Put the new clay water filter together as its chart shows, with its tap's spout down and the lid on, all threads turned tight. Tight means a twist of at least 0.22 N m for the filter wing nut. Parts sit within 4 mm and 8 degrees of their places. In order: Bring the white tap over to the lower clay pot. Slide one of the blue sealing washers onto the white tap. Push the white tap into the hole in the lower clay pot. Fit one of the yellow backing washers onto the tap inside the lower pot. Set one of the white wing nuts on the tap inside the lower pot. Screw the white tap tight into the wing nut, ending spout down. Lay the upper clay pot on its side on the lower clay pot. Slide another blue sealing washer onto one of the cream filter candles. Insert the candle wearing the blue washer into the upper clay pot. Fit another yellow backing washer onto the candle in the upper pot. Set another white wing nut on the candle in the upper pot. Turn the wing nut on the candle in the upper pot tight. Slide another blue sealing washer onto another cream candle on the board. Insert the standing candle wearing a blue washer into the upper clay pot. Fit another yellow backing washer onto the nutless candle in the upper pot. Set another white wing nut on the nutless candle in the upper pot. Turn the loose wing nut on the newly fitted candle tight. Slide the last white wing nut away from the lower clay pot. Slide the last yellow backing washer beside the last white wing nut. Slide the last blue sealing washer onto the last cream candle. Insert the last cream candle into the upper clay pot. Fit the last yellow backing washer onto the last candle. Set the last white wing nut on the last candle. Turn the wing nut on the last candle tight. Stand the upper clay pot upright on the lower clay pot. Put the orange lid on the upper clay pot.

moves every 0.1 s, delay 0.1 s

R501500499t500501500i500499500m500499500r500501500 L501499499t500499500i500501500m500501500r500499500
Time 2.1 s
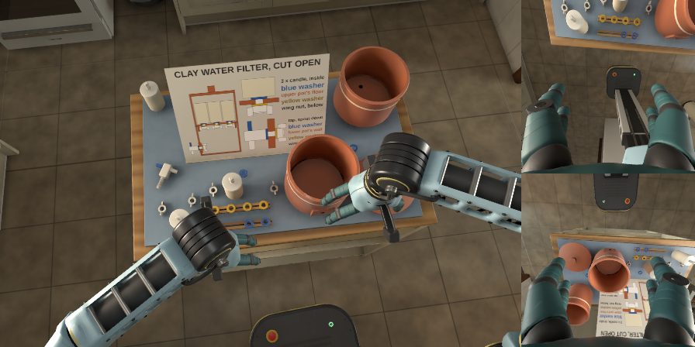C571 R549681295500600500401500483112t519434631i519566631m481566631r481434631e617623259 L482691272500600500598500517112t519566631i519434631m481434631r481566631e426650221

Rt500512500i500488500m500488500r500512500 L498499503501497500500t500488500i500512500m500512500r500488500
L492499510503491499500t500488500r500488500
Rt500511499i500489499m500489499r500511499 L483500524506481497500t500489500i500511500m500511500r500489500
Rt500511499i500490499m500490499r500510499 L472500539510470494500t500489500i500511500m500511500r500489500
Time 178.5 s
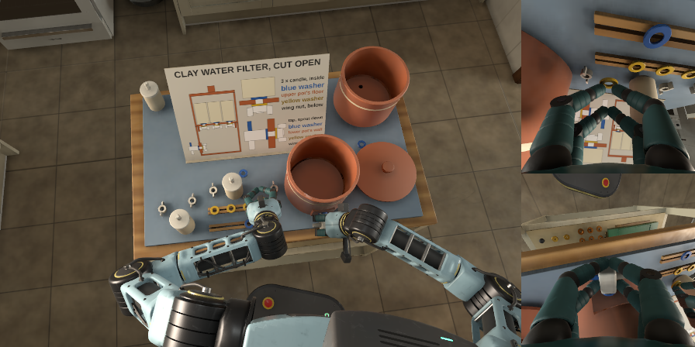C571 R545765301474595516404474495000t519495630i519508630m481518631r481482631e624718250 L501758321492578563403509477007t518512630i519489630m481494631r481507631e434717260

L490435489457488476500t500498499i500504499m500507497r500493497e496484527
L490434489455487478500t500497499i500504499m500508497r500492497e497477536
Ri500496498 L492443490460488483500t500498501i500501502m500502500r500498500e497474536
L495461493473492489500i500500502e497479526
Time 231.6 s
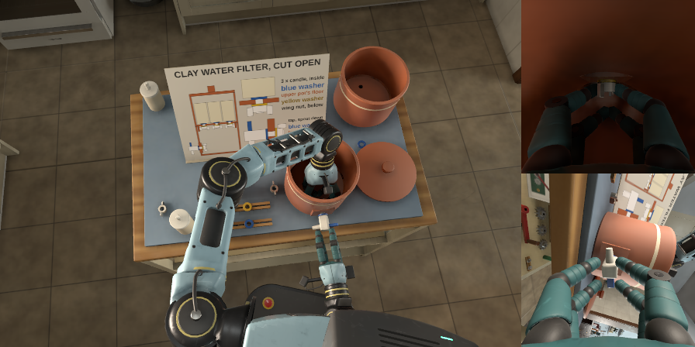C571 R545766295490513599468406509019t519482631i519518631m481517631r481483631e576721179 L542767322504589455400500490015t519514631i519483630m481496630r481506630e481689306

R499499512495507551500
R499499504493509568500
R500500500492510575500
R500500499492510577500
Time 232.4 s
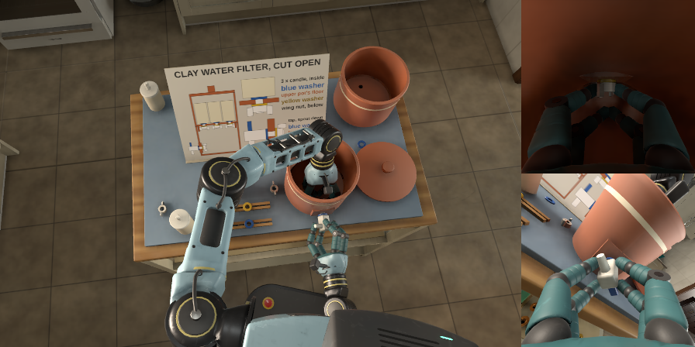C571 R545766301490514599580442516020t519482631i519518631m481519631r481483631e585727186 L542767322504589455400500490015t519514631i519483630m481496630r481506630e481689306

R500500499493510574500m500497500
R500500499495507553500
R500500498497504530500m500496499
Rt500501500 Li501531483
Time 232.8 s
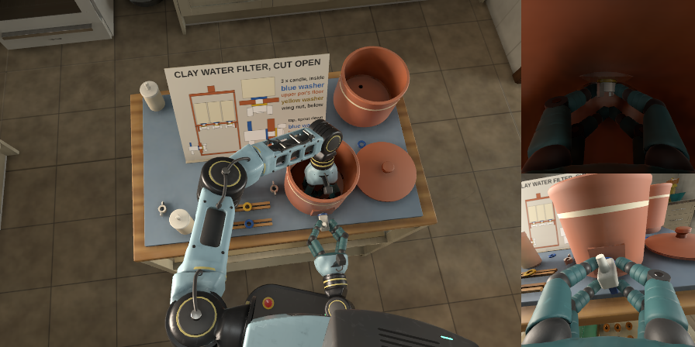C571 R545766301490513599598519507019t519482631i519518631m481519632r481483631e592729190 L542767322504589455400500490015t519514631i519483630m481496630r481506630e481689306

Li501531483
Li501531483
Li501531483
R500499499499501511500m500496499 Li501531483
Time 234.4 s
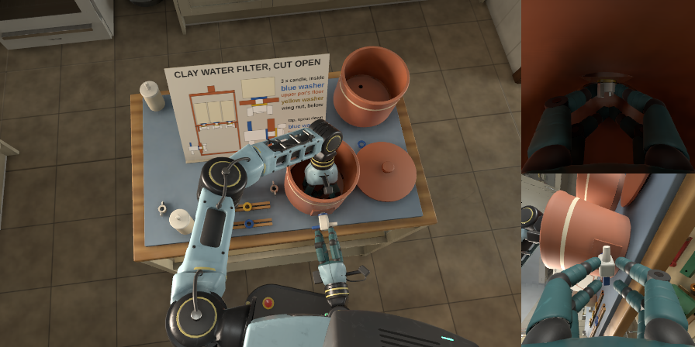C571 R545766295490514599541591491019t519483631i519518631m481515630r481483631e600729190 L542767322504589455400500490015t519514631i519483630m481496630r481506630e481689306

R500500499508490424500t500499500 Li502531483
R500499499508490424500 Li502531483
R500500499508490424500e482495489 Li502531483
R500500498508490424500 Li502531483
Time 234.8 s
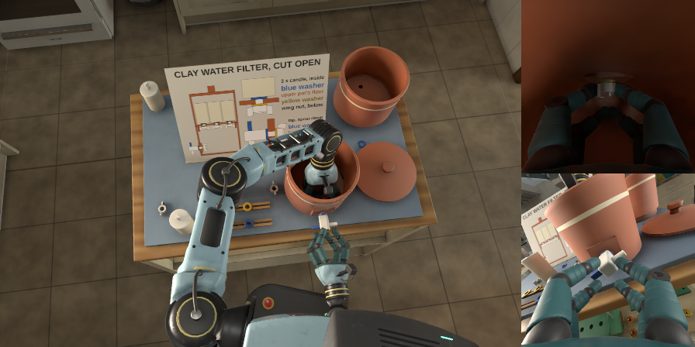C571 R545766295490514599595531505019t519482631i519518631m481517631r481483631e595728186 L542767322504589455400500490015t518514631i519483630m481496630r481506630e481689306

R500500499508489424500 Li502531483
R500500498507489424500 Li502531483
R500499499507490424500 Li502531483
R500499499508490424500 Li502531483
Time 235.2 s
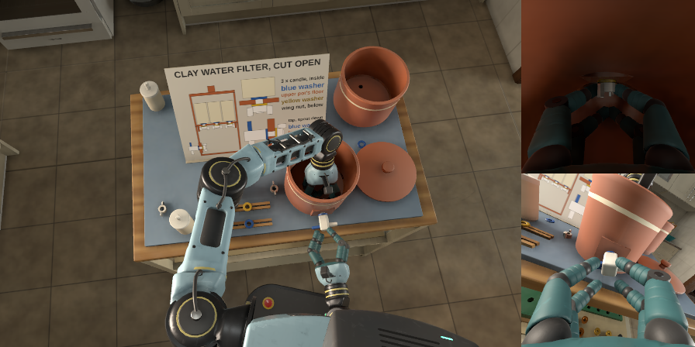C571 R545766295490514599585449516020t519482631i519518631m481517631r481483631e588726183 L542767322504589455400500490015t518514631i519483630m481496630r481506630e481689306

R500500499508490424500 Li502531483
R500500498508489424500 Li502531483
R501500498508489424500 Li502531483
R500500504506491438500 Li502531483
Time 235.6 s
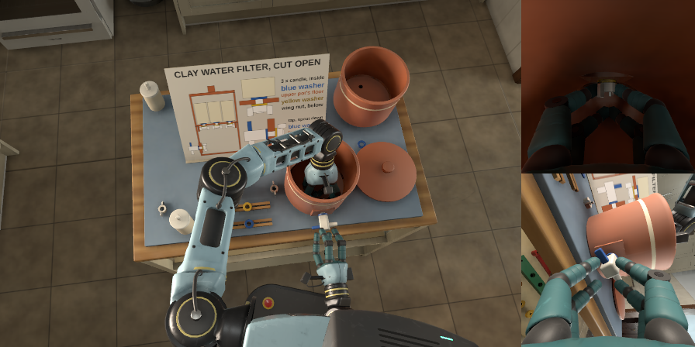C571 R545766295490513599515402515020t519482631i519518631m481517631r481483631e580723180 L542767322504589455400500490015t518514631i519483630m481496630r481506630e481689306

R499500515503496465500 Li502531483
R497500521500501500500 Li502531483
R498499517496505534500 Li502531483
R499499508494508559500 Li502531483
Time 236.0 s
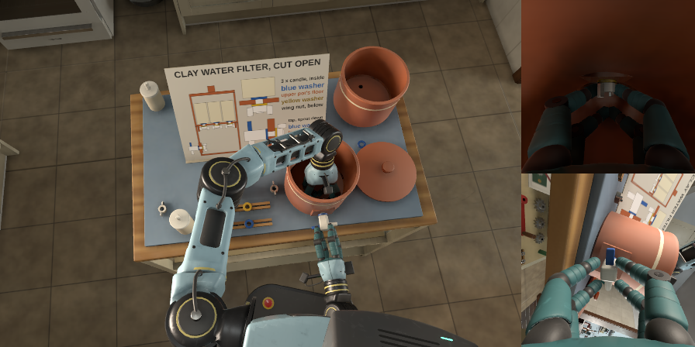C571 R545766298491514599466406510020t519482631i519518631m481517631r481483631e575722181 L542767322504589455400500490015t518514631i519483630m481496630r481506630e481689306

R500499501493509572500 Li502531483
R500499499493510577500 Li502531483
R500500499492510577500t500501500e527510509 Li502531483
R500500499492511577500 Li502531483
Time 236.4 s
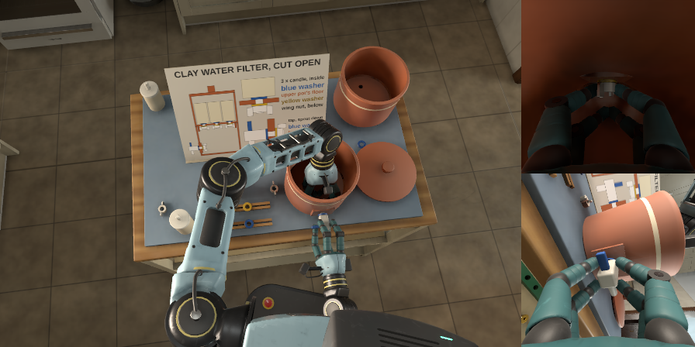C571 R545766301490513599535408516020t519481631i519518631m481518631r481483631e580725184 L542767322504589455400500490015t518514631i519483630m481496630r481506630e481689306

R500500499492511577500 Li502531483
R500500499492511578500 Li502531483
R500500499492511578500t500502499 Li502531483
R500500499492510578500m500497499 Li502531483
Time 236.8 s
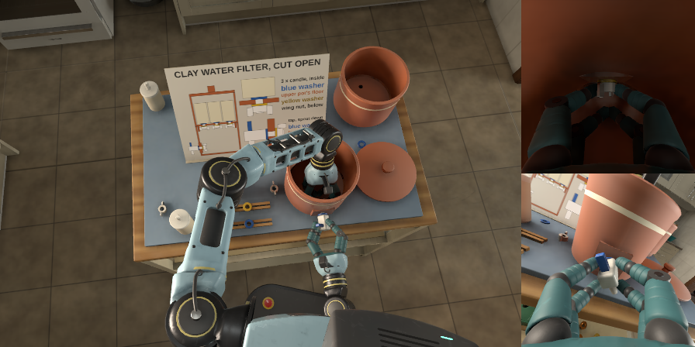C571 R545766301491514599594469513020t519482631i519518631m481519631r481483631e588728187 L542767322504589455400500490015t518514631i519483630m481496630r481506630e481689306

R500500499492510578500 Li502531483
R500500499492511578500 Li502531483
R501500499492511578500t500501500 Li502531483
R500499499492511578500m500497499 Li502531483
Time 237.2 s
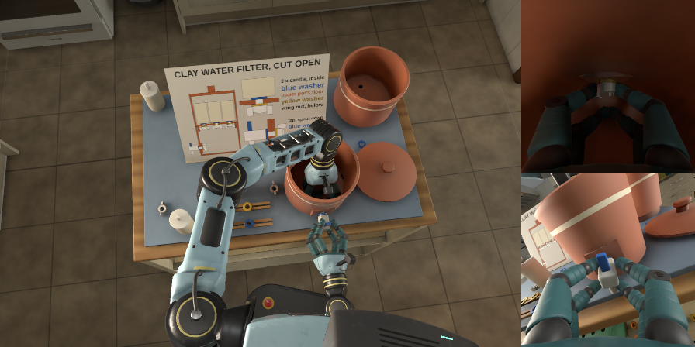C571 R545766301490514599585552501019t519483631i519518631m481519631r481483631e595730191 L542767322504589455400500490015t518514631i519483630m481496630r481506630e481689306

R500499498492511577500 Li502531483
R500499493494508562500m500497500 Li502531483
R502500483497504530500 Li502531483
R503500477500501504500m500497500 Li502531483
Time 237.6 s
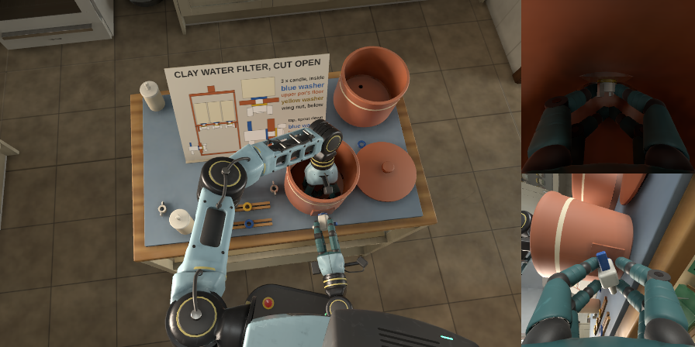C571 R545766301490514599518598488019t519482631i519518631m481518631r481483631e599731195 L542767322504589455400500490015t518514631i519483630m481496630r481506630e481689306

R502500481501499493500 Li502531483
R501499489m500501500 L500499498i502531483
Rt500499500 Li502531483
Li502531483
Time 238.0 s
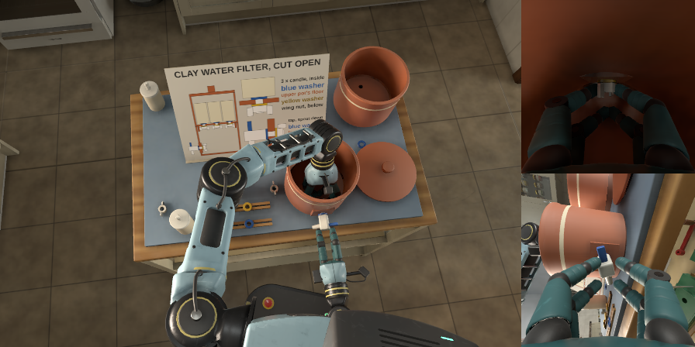C571 R545766295490514599515598488018t519483631i519518631m481516631r481483631e602729192 L542767322504589455400500490015t518514631i519483630m481496630r481506630e481689306

Li502531483
R500499499500500497500 Li502531483
R500500499502497478500 Li502531483
R500500499505494456500 Li502531483
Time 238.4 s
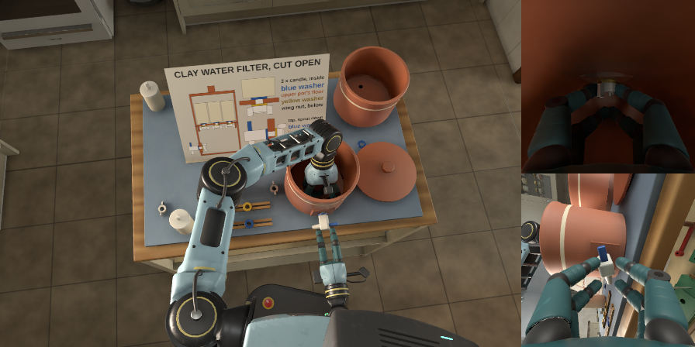C571 R545766295490514599517598488019t519482631i519518631m481517631r481483631e602729191 L542767322504589455400500490015t518514631i519483630m481496630r481506630e481689306

R499500499507491437500 Li502531483
R500500499508490428500 Li502531483
R499499499508490425500e485496490 Li502531483
R500500498508490424500 Li502531483
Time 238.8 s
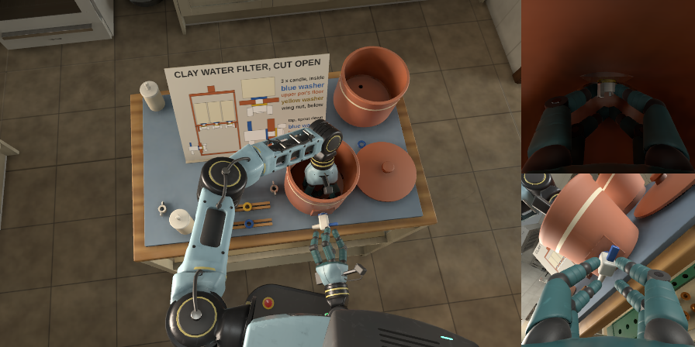C571 R545766295490514599574567498019t519482631i519518631m481517631r481483631e599729189 L542767322504589455400500490015t518514631i519483630m481496630r481506630e481689306

R500499499508490424500 Li502531483
R500500498508490424500 Li502531483
R500500499508490424500 Li502531483
R500500499508490424500 Li502531483
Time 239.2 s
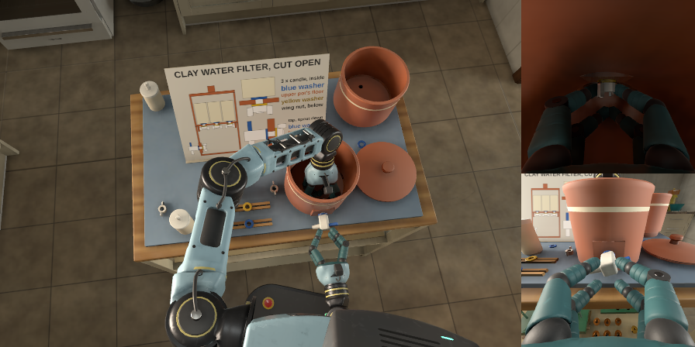C571 R545766295490513599599489511019t519482631i519518631m481517631r481483631e593727185 L542767322504589455400500490015t518514631i519483630m481496630r481506630e481689306

R500500499507490424500 Li502531483
R500500498507489424500 Li502531483
R501500498507489424500 Li502531483
R501500499508489424500 Li502531483
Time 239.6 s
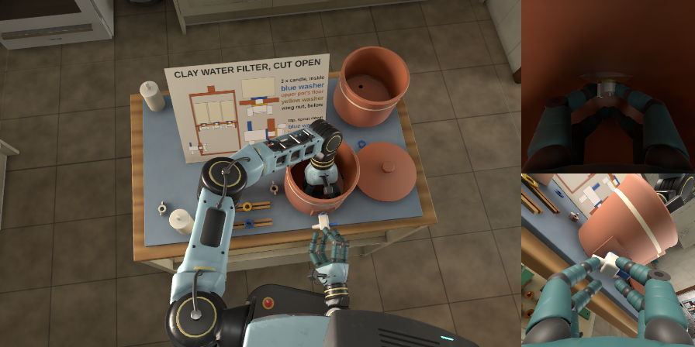C571 R545766295490514599555418517019t519482631i519518631m481517631r481483631e585724182 L542767322504589455400500490015t518514631i519483630m481496630r481506630e481689306

R501500499508490424500 Li502531483
R500500500508490427500 Li502531483
R499499509 Li502531483
R498499519502497481500 Li502531483
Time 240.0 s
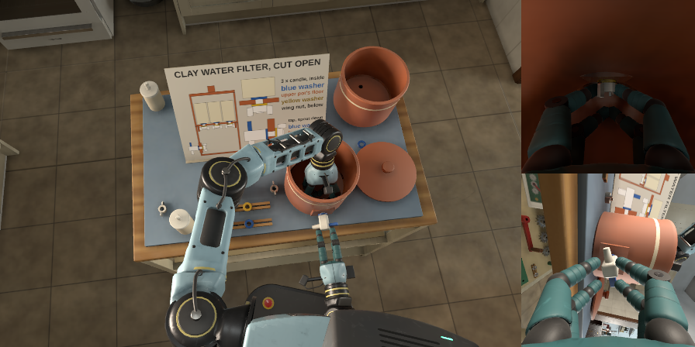C571 R545766295490513599475404510019t519482631i519518631m481517631r481483631e578722179 L542767322504589455400500490015t518514631i519483630m481496630r481506630e481689306

R498499520498503519500 Li502531483
R498499513495507548500 Li502531483
R499499504493509567500 Li502531483
R500500500492510575500 Lt500483492i502529485m500525483r500475484
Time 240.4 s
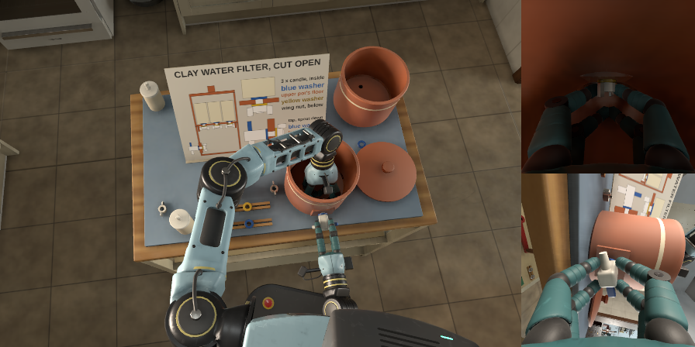C571 R545766301490513599493401513020t519482631i519518631m481518631r481483631e576724183 L542767322504589455400500490015t518514631i519483630m481496630r481506630e481689306

R500500499492510577500 Lt500482492i502530484m500526482r500474483
R501500499492511577500t500501500e526510510 Lt500481491i502531483m500527481r500472482
R501500499492511577500 Li502531483
R501500499492511578500 Li502531483
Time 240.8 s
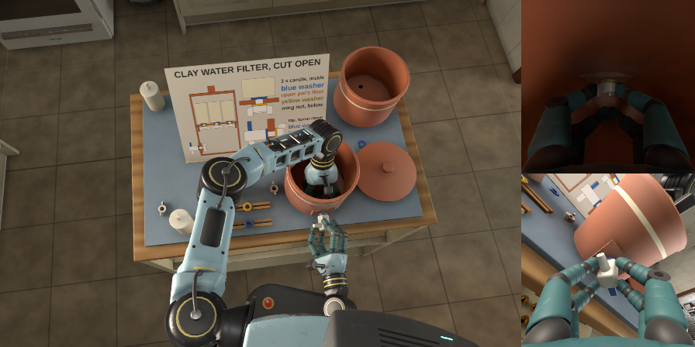C571 R545766301490514599571432516020t519482631i519518631m481519632r481483631e583726185 L542767322504589455400500490015t518514631i519483630m481496630r481506630e481689306

R500500499492511578500m500498499 Li502531483
R500500499492510578500 Li502531483
R500500499492510578500m500497499 Li502531483
R500500499492511577500t500501500 Li502531483
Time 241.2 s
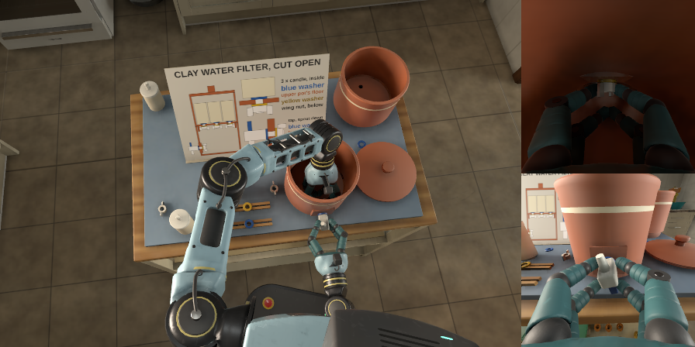C571 R545766301490514599599512508020t519482631i519518631m481519631r481483631e591729189 L542767322504589455400500490015t518514631i519483630m481496630r481506630e481689306

R500499499492511577500 Li502531483
R500499499492511578500t500502500m500497499 Li502531483
R500500498492511578500 Li502531483
R500500498493510574500m500496499 Li502531483
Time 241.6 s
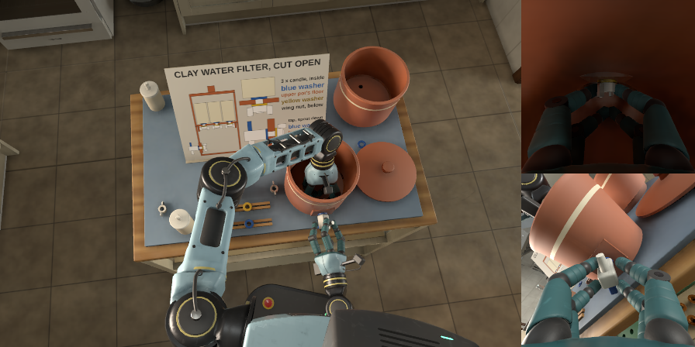C571 R545766301490514599555583494019t519482631i519518631m481518631r481483631e597730193 L542767322504589455400500490015t518514631i519483630m481496630r481506630e481689306

R501500488495507547500 Li502531483
R502499478499502513500 Li502531483
R502499477503496475500 Lt500483492i502529485m500525483r500475484
R501499485506493448500t500501499m500499500 Lt500489496i502520491m500517490r500483491
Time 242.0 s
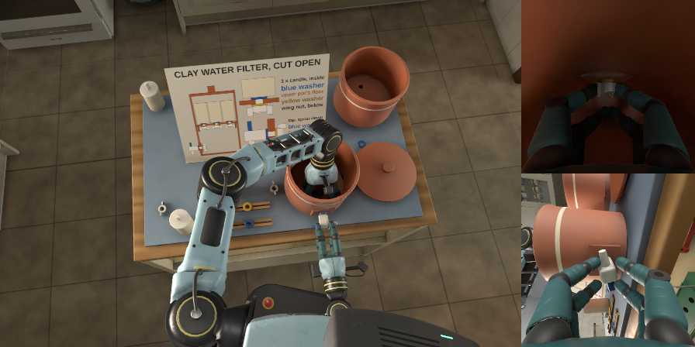C571 R545766297490514599512598487018t519483631i519518631m481516631r481483631e601730194 L542767322504589455400500490015t518514631i519483630m481496630r481506630e481689306

R500500494507491432500t500499499m500501500 Lt500488495i502522490m500518489r500482490
R500500498508490426500t500499500m500502501 Lt500485494i502525488m500521487r500479488
R500500499508489425500 Lt500483493i502527486m500524485r500476485
R500500498508489424500 Lt500481491i502530484m500526482r500474483
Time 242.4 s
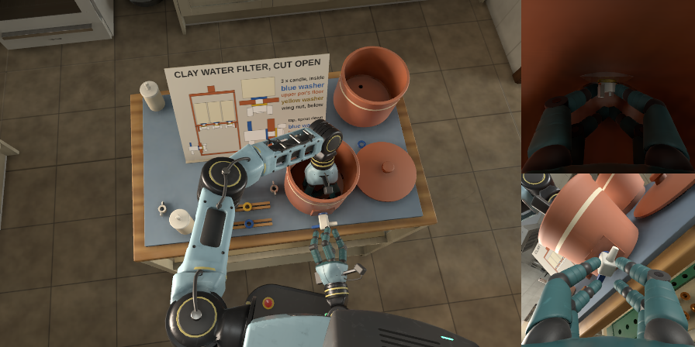C571 R545766295490514599574567498019t519483631i519518631m481516631r481483631e598729189 L542767322504589455400500490015t518514631i519483630m481496630r481506630e481689306

R500499499508490424500m500501500 Lt500480491i502531483m500527481r500472482
R500499498508490426500 Li502531483
R500500498506493445500e487497493 Li502531483
R500500499503495468500 Li502531483
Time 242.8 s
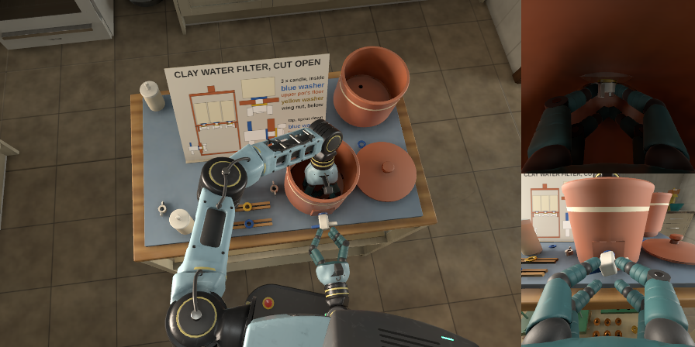C571 R545766295490514599599490511019t519483631i519518631m481517631r481483631e592727185 L542767322504589455400500490015t518514631i519483630m481496630r481506630e481689306

Li502531483
Li502531483
Li502531483
Li502531483
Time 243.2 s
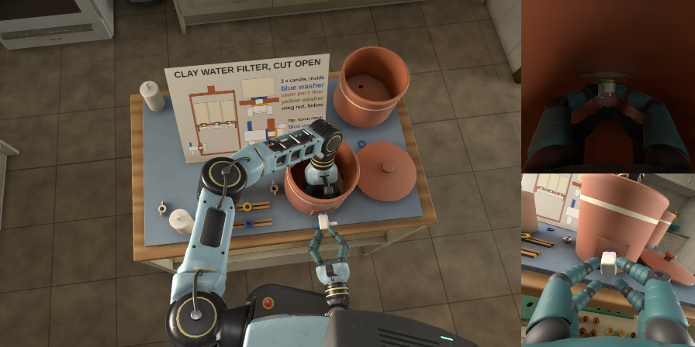C571 R545766295490514598595472514019t519483631i519518631m481518631r481483631e591726184 L542767322504589455400500490015t518514631i519483630m481496630r481506630e481689306

R500499499502499490500 Li502531483
R500499499504496468500 Li502531483
R500500499506493446500 Li502531483
R500500498507491431500 Li502531483
R500500498508490426500 Li501531483
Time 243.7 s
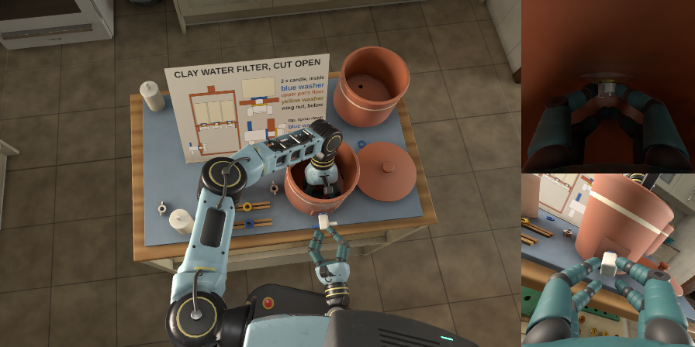C571 R545766295490513599584448515019t519483631i519518631m481518631r481483631e588726183 L542767322504589455400500490015t518514631i519483630m481496630r481506630e481689306

R500500498508490424500 Li501531483
R500500499507490424500 Li501531483
R500500499507490424500 Li501531483
R500500504506491437500 Li501531483
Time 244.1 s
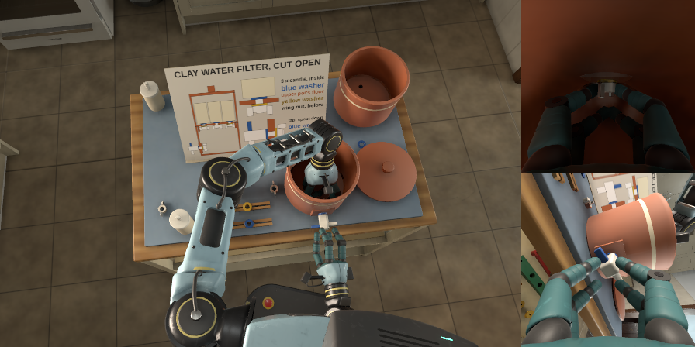C571 R545766295490513599515402514019t519483631i519518631m481518631r481483631e581723180 L542767322504589455400500490015t518514631i519483630m481496630r481506630e481689306

R499500515503495465500 Li501531483
R498500520500500500500
R498499517496505535500
R499499509494508559500
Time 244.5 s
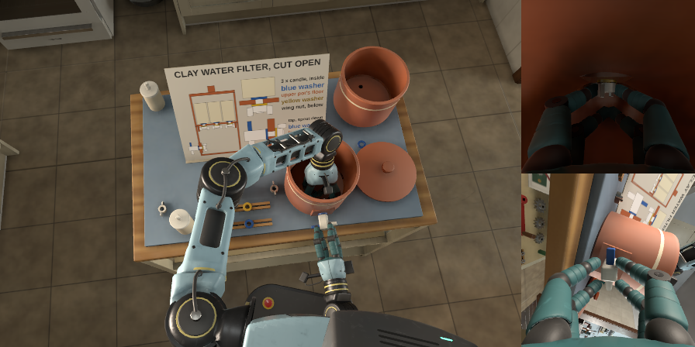C571 R545766299490514599466406510019t519483631i519518631m481518631r481483631e575723182 L542767322504589455400500490015t518514631i519483630m481496630r481506630e481689306

R500499502493510572500 Lt501482492i501528485m500525483r500475484
R500499499492510576500 Lt501488496i501520492m500517491r500483491
R500500499492511577500 Lt500491497i501517493m500514493r500486493
R500500499492511578500e527509511 Lt500488496i501520492m500517491r500483491
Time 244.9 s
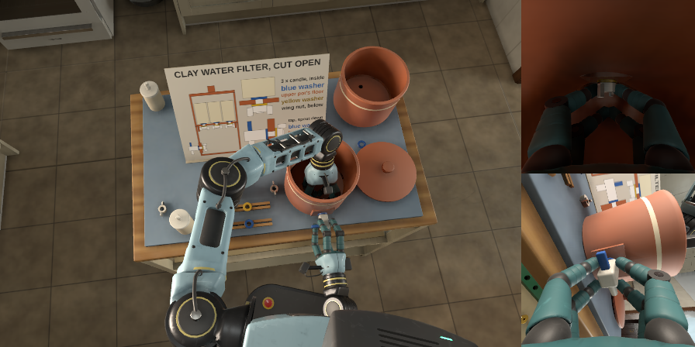C571 R545766301490514599535408516019t519482631i519518631m481519631r481483631e579725184 L542767322504589455400500490015t519514631i519483630m481496630r481506630e481689306

R500500499492511578500m500498499 Lt500486494i501523490m500520488r500480489
R501500499492511578500m500497499 Lt500488495i501520491m500517490r500483491
R501500499492511577500 Lt500486494i501523490m500520488r500480489
R500500499493511577500 Lt500484493i501526487m500523485r500477486
